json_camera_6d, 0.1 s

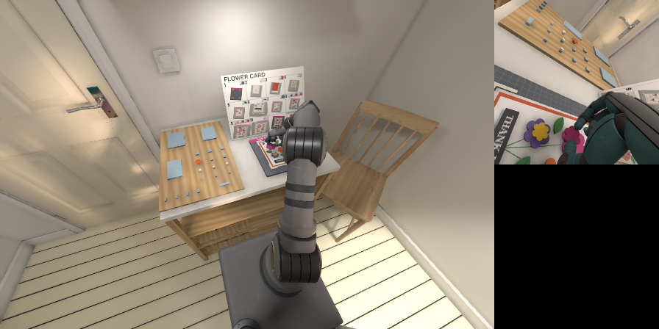R 125 -87 770, 0 64 77, -98 -15 13, 10, tips 14 22 90, 15 51 92, 6 36 57. Base. Head -18 50. Camera 578, 0 -64 -77
{"arm": {"position": [0.125, -0.087, 0.770], "rotation": [-0.199, 0.752, -0.628, -0.980, -0.153, 0.127], "gripper": 0.010, "thumb": [0.014, 0.022, 0.090], "index": [0.015, 0.051, 0.092], "middle": [0.006, 0.036, 0.057]}, "base": [0.000, 0.000, 0.000], "head": [-0.313, 0.873]}

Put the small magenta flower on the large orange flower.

{"arm": {"position": [0.164, -0.085, 0.782], "rotation": [-0.199, 0.753, -0.627, -0.980, -0.152, 0.129], "gripper": 0.007, "thumb": [0.014, 0.023, 0.090], "index": [0.016, 0.048, 0.090], "middle": [0.006, 0.036, 0.056]}, "base": [0.000, 0.000, 0.000], "head": [-0.311, 0.873]}
